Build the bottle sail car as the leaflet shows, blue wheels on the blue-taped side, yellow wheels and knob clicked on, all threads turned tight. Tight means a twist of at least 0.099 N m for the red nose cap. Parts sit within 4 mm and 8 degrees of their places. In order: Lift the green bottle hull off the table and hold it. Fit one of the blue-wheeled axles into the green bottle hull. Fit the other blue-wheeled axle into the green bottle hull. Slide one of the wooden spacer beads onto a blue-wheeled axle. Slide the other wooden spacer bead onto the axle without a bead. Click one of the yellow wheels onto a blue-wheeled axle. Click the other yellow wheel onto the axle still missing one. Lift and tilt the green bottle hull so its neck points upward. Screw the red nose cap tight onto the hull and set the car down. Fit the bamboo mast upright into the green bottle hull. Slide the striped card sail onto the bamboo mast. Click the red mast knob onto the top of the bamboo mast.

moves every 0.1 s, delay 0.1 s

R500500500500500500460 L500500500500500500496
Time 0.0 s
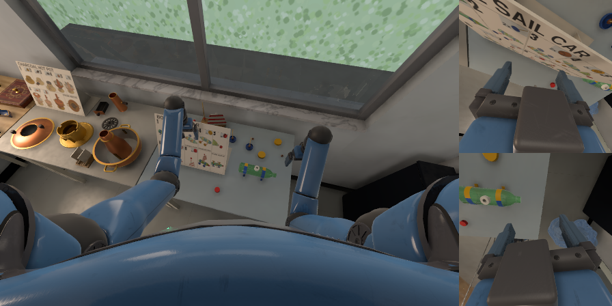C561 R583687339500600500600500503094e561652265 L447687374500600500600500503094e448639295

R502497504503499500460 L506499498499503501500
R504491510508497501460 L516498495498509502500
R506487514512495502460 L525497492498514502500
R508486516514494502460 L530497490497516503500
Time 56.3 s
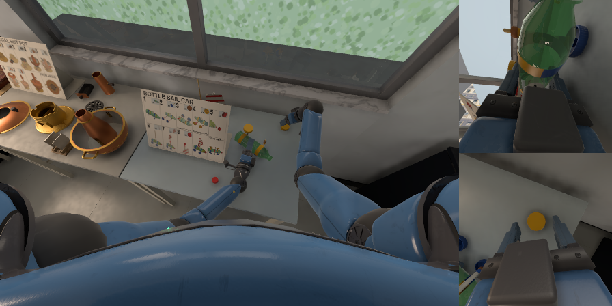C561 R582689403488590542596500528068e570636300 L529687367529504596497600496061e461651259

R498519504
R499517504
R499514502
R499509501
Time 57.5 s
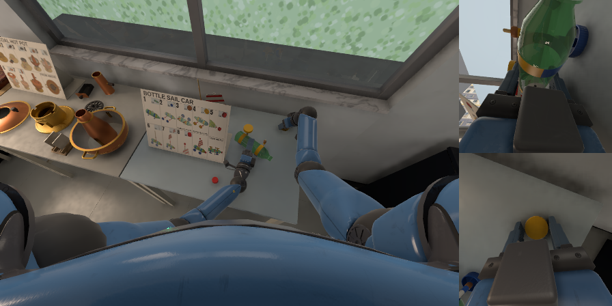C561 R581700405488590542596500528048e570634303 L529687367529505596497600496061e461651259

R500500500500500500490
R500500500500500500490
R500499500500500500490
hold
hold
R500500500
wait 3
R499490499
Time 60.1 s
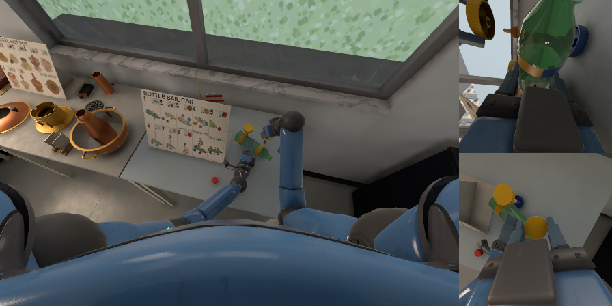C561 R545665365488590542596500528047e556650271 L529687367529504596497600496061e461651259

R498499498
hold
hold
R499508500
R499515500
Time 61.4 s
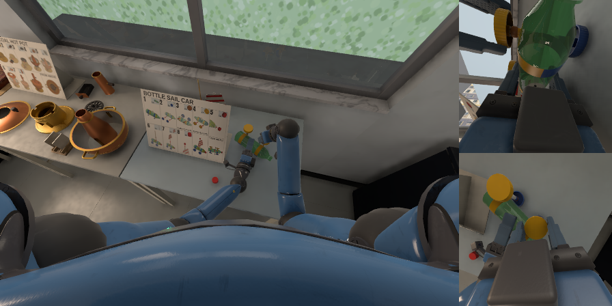C561 R544673365488590542596500528047e556651266 L529687367529504596497600496061e461651259

R500511501
R500513501
R500515501
R500516501
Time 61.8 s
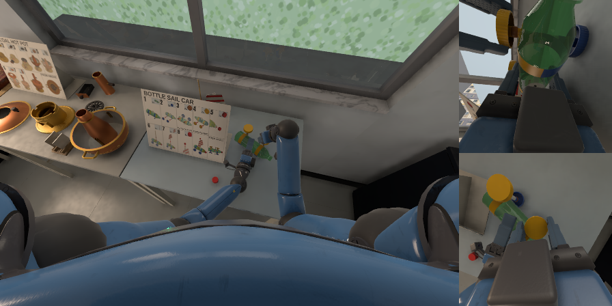C561 R544674365487589543596500528047e556652267 L529687368528504596497600496061e462651260

R500517501
hold
hold
R500513501
R500509500
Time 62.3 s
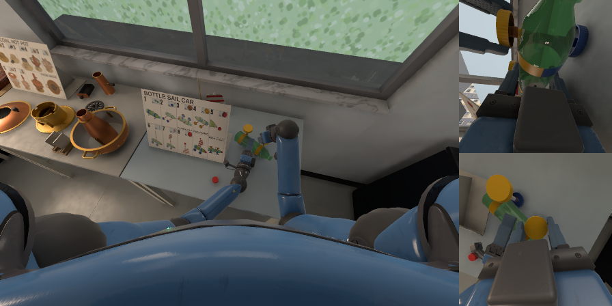C561 R544674366487589544596500528047e556652267 L529687368528505596496600496061e462651261

R500504500
R500501499498500500515
R500500499
hold
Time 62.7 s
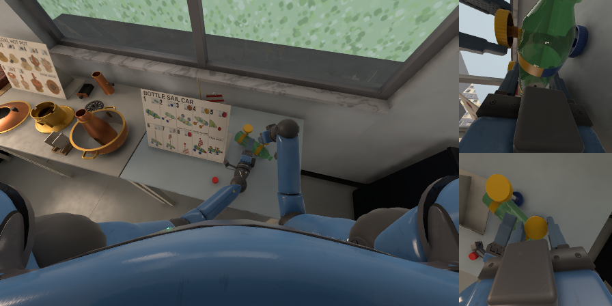C561 R544673364488590542596500528047e556651266 L529687367529505596497600496061e461651259

hold
R500500500500500500500
hold
hold
hold
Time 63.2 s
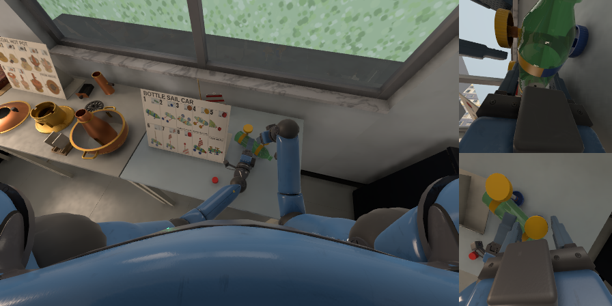C561 R544673364488590542596500528062e556652266 L529687367529505596497600496061e461651259

R501491498
R501483494
R501483485
R501488476 L500498500
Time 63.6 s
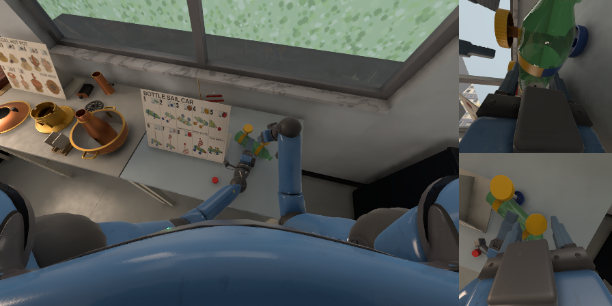C561 R545669362488590542596500528062e556651266 L529687367529505596497600496061e461651259

R501494472 L500492499
R501498472 L500486499
R500500477 L500485500
R500500484 L500487500
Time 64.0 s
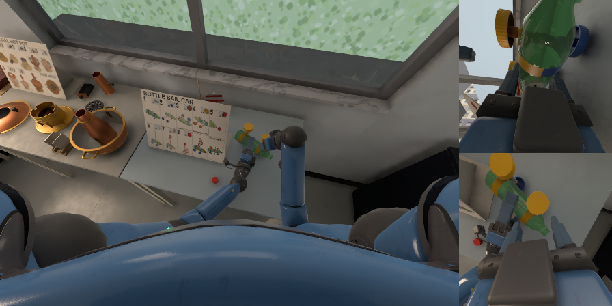C561 R545666351488590542596500528062e556653258 L529683367529505596497600496061e460652258

R500501492 L499493500
hold
hold
hold
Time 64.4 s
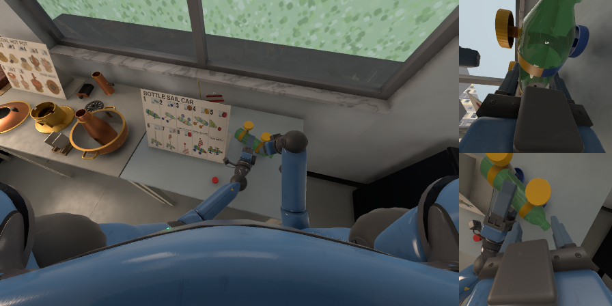C561 R545667348488590542596500528062e557653253 L529680367529505596497600496061e459652257

hold
B500503494
B499509484
B499515473
B499521463
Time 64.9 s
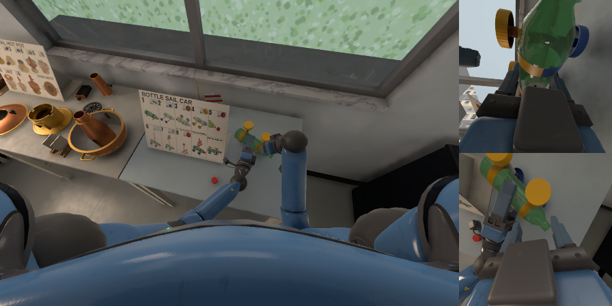C561 R545667348487590542596500528062e556653253 L529680367529505596496600496061e459652257

B498527453
B498532445
B499535437
B499538431
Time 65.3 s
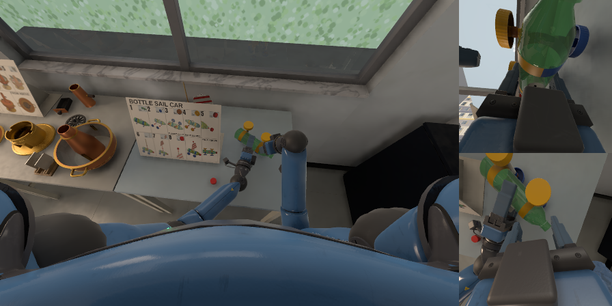C561 R545667348487590542596500528062e556653254 L529680367529505596497600496061e459652257

B499541427
B499543424
B499543422
B499543423
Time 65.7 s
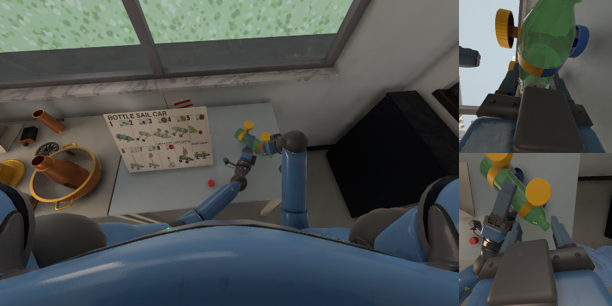C561 R545667348487590542596500528062e556653254 L529680367529505596497600496061e459652257

B499542425
B499540428
B499537433
B499534440
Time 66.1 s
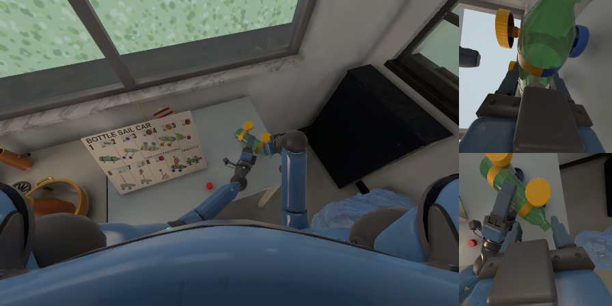C561 R545667348488590542596500528062e557653254 L529680368529504596497600496061e460652257

B499529448
B499524456
B498519466
B498513477
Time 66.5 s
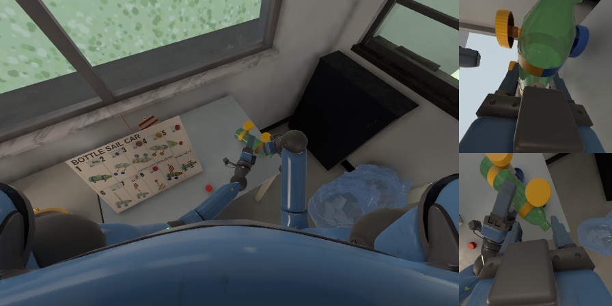C561 R545667348488590542596500528062e557653254 L529680367529504596497600496061e460652257

B499506488
hold
B500500499
B500501497
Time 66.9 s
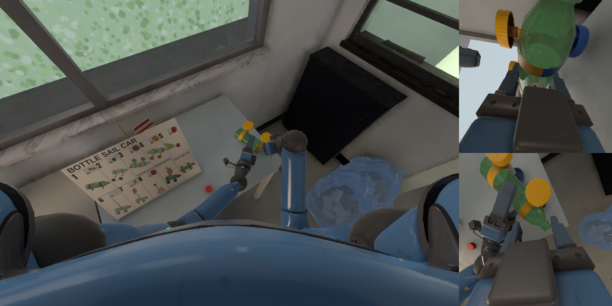C561 R545667348488590542596500528062e557653254 L529680368529504596497600496061e460652257

B500503495
B500504494
B500505493
B499505492
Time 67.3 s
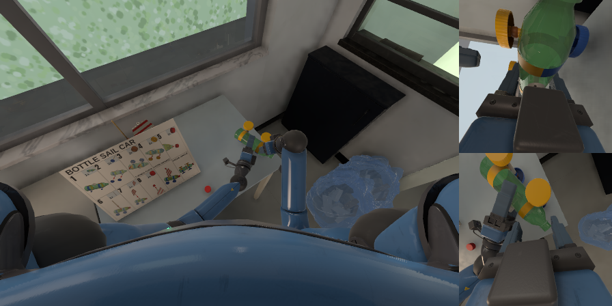C561 R545667348487590542596500528062e556653253 L529680367529505596497600496061e459652257

B499506490
B499506489
B500507487
B500508486
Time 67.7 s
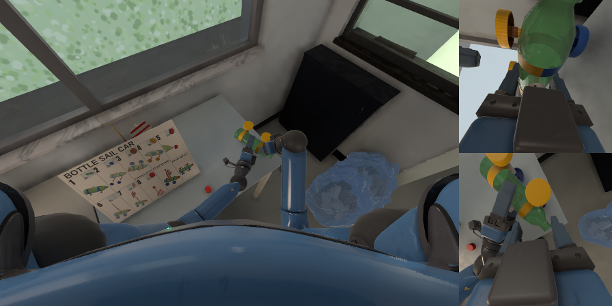C561 R545667348488590542596500528062e556653254 L529680367529505596497600496061e459652257

B499508486
B499508485
B499509484
B499509484
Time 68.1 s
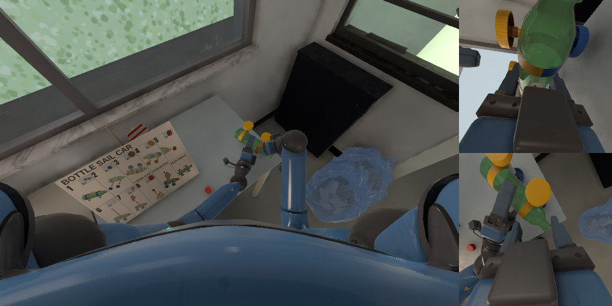C561 R545667348488590542596500528062e557653253 L529680367529505596497600496061e460652257

B499509484
B500510483
B500510482
B499510482
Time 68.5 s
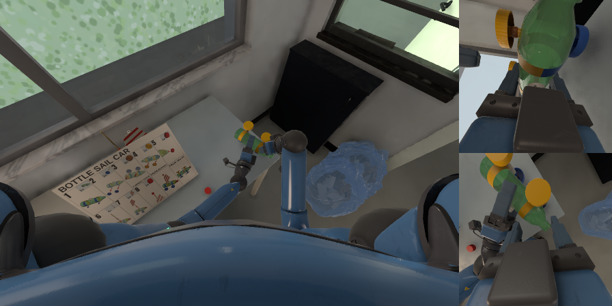C561 R545667348488590542596500528062e556653254 L529680367529505596497600496061e459652257

B499509483
B499509483
B499509483
B499510484
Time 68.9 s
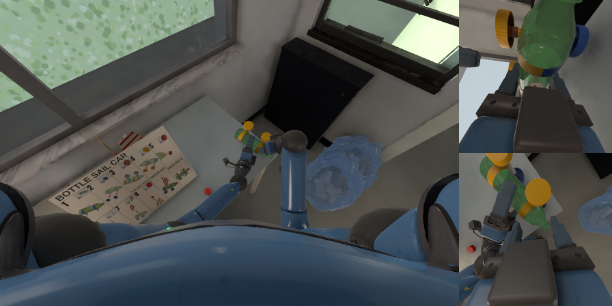C561 R545667348488590542596500528062e557653254 L529680367529504596497600496061e459652257

B500509485
B500508485
B499508485
B499508487
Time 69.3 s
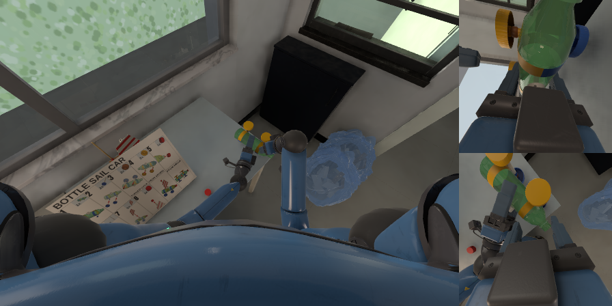C561 R545667348488590542596500528062e557653254 L529680367529504596497600496061e460652257

B499507488
B500506489
B500505490
B500504492
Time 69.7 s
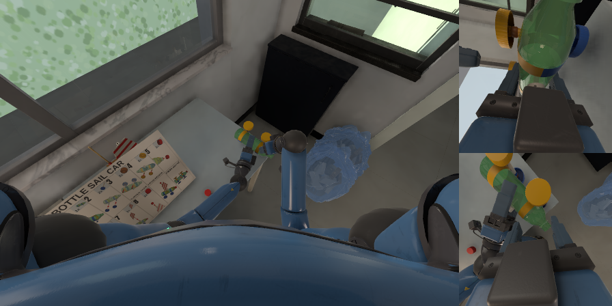C561 R545667348488590542596500528062e557653254 L529680367529504596497600496061e459652257

B499504493
B499503494
L500499499 B500502496
B500501498
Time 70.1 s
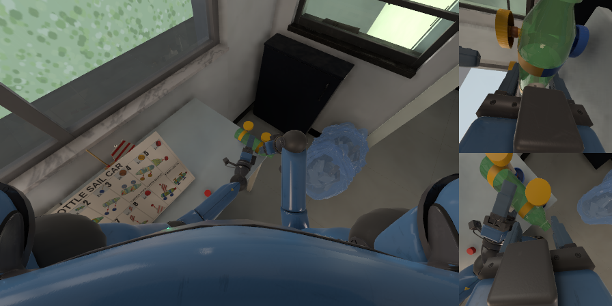C561 R545667348488590542596500528062e556653253 L529680367529505596497600496061e459652257

hold
hold
hold
hold
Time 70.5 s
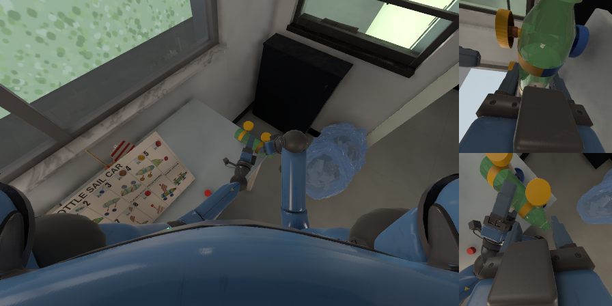C561 R545667348488590542596500528062e557653253 L529680367529505596497600496061e459652257

hold
hold
hold
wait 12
R500498500 L500498500
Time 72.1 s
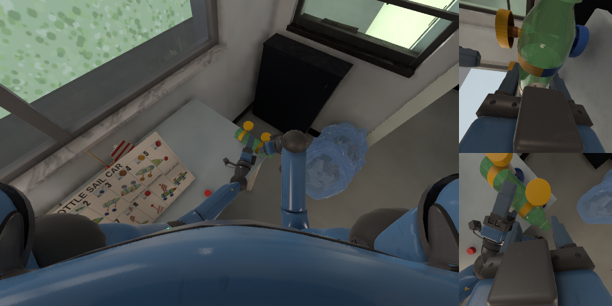C561 R545667348488590542596500528062e557653253 L529680367529505596497600496061e459652257

R500494500e500494500 L500494500e500494500
R500487500e500487499 L500487500e500487500
R500481500e500481500 L500481500e500481500
R500476499e500479502 L500476499e499480499
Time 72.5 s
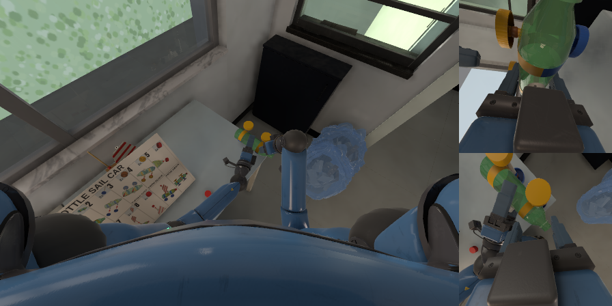C561 R545666348488590542596500528062e557654254 L529680367529505596497600496061e459653257

R500474500e500479502 L500474499e499480499
R500476500e500479502 L500476500e499480499
R500479500e500480501 L500478500e500480500
R500481500e500480499 L500481500e500480500
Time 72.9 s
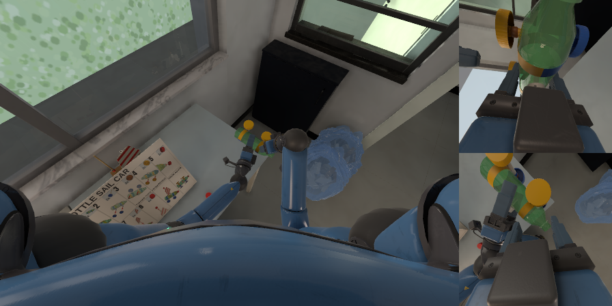C561 R545665348488590542596500528062e557654255 L529678367529505596497600496061e459653257

R500480500e500480500 L500480500e500480500
R500481499e500480499 L500480500e500480500
R500480499e500480499 L500480500e500480500
R500480500e500480500 L500479500e500480500
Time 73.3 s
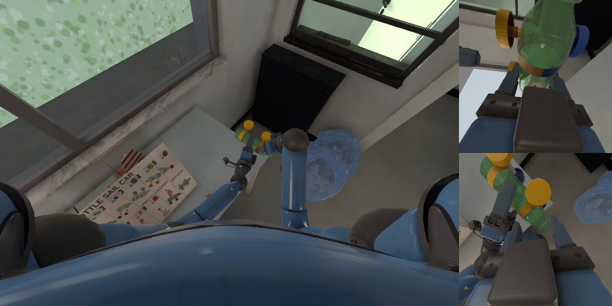C561 R545665348488590542596500528062e556654254 L529679367529505596497600496061e459653256

R500480500e500480500 L500480500e500480500
R500481500e500480499 L500481500e500480500
R500482500e500480498 L500482500e500480500
R500487500e500480496 L500486499e501480501
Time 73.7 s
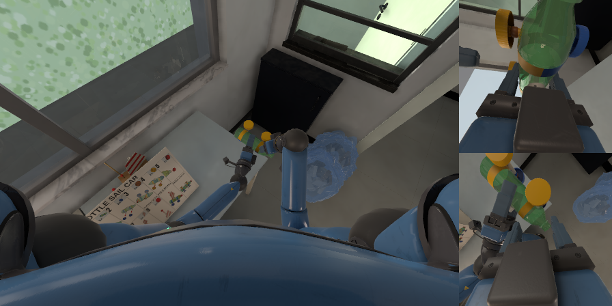C561 R545665348488590542596500528062e557654254 L529679367529505596497600496061e459653257

R500493500e500488497 L500493499e501488501
hold
hold
hold
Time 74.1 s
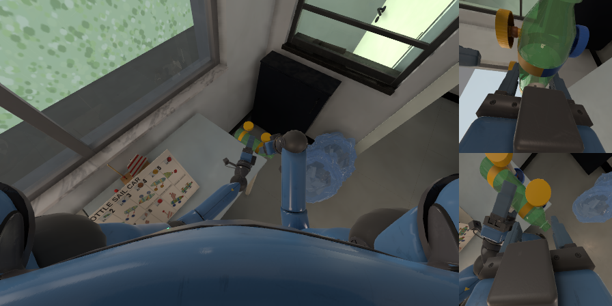C561 R545667348488590542596500528062e557653254 L529681367529504596497600496061e459652257

hold
L489503501497496502500
L478507502493493505500
R499499499 L472509503490491506500
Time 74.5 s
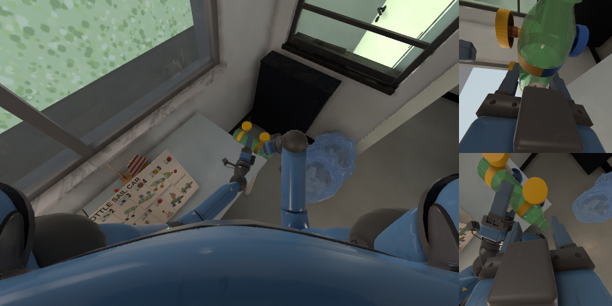C561 R545667348488590542596500528062e556653253 L526682368525509597495600493061e459652256

L469511503489489507500
L467513503487489507500
R499501499500499500488 L466512503486490507500
R493506495499496499500 L467512502486492506500
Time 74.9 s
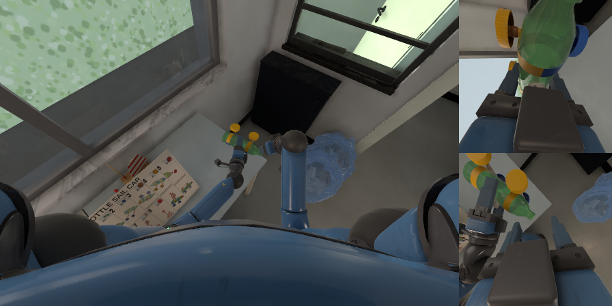C561 R545667348487590542596500529062e557653253 L512687369508528596487596473061e456652254

R485513491498493498500 L468513501485494505500
R476519486497490496500 L468513501484495504500
R469524482496487495500 L468513501483496503500
R466528479496484495500 L469513500482498502500
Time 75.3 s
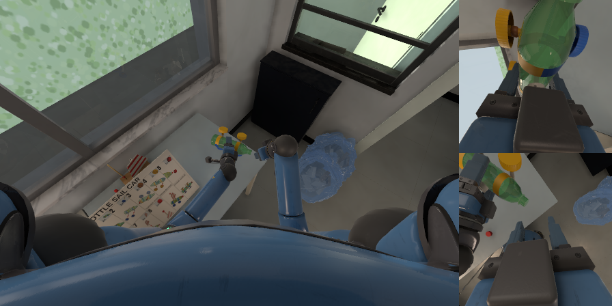C561 R537673343487592537591497540050e557653250 L498693369497550587484585450061e454653253

R464530477495483495500 L471512500482500501500
R462530477495483495500 L472511500483501500500
R462531477495483495500 L472512500483503498500
R463531477495482495500 L472512500484505496500
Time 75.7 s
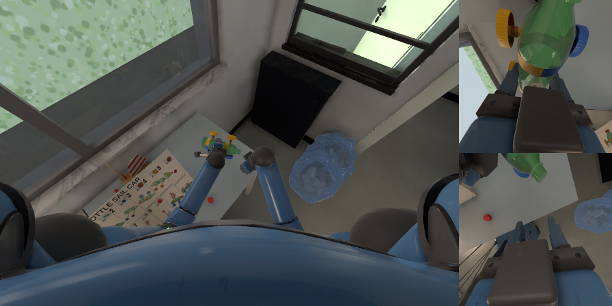C561 R521687333487595527578493562050e558653246 L485698369497571570484569430061e453653255

R463530477495482495500 L473511500485506494500
R462530478495483495500 L475510500486508492500
R462530477494483495500 L476509500487509491500
R463530477494482495500 L477509500488509491500
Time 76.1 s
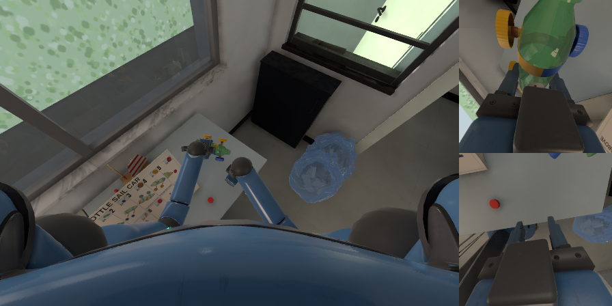C561 R505701323490598516558493581050e558653248 L473703369512584552482554418061e452652259

R463530478495482495500 L479508500489508491500
R464530478495483495500 L482506499491507493500
R465529478495484496500 L486504499493506494500
R469525481495485496500 L492502499496503497500
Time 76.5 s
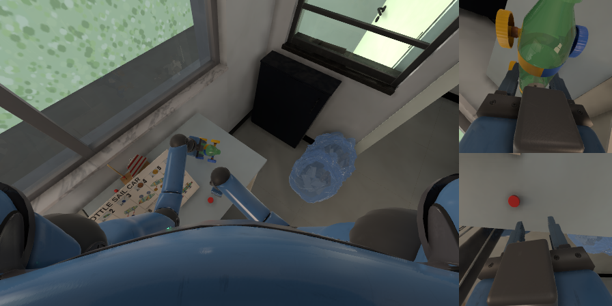C561 R489715312495600506534496594050e552653254 L464707369529589537478543413061e449651267

R474521484496487497500
R480516488497491498500
R487511491498494498500 L501499500500500500500
R493505495
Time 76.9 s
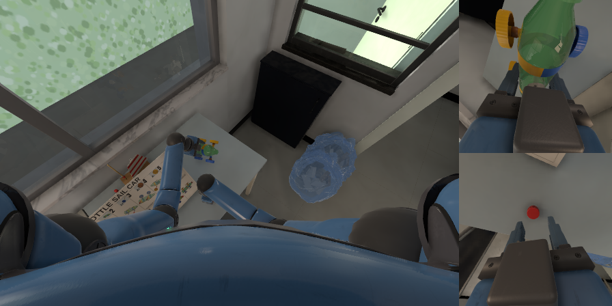C561 R478724306500600501517499599050e543651259 L463707369531589534477542412061e448650269

R498501499500499500500
hold
R500499500
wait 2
R500508501
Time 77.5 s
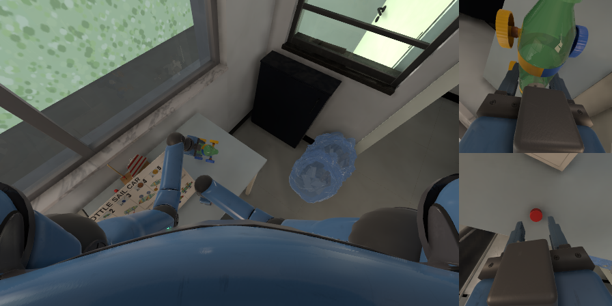C561 R477724305500600500515500599050e542651260 L463707369531589534477542412061e448650269

R499517501
R499520501
R500518501
R501516500
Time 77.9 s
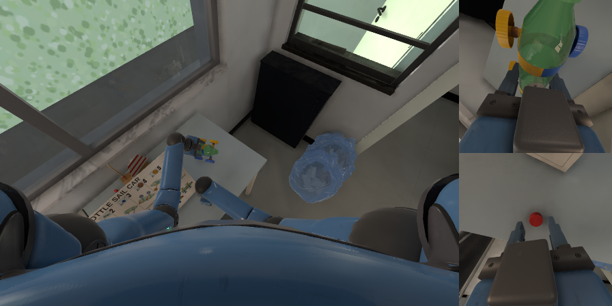C561 R477730305500600500515500599050e540651261 L463707369531589534477542412061e448650269

R500513499
R500507499
R500501500
hold
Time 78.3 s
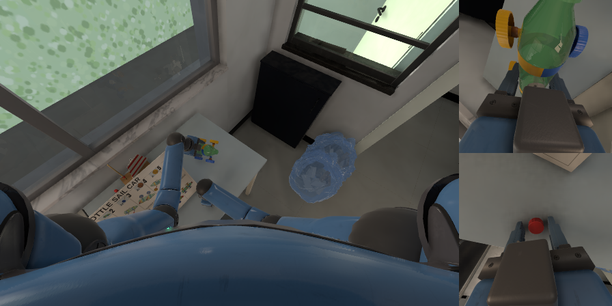C561 R477736305500600500515500599050e539650262 L463707369531589534477542412061e448650269

R500500500500500500496
R500500500
hold
R500499500500500500496
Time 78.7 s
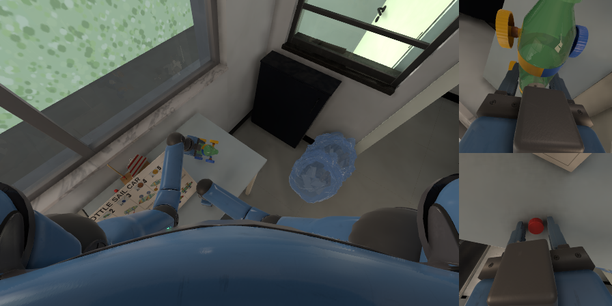C561 R477736305500600500515500599046e539650262 L463707369531589534477542412061e448650269

hold
R500500500500500500496
hold
R500500500500500501496
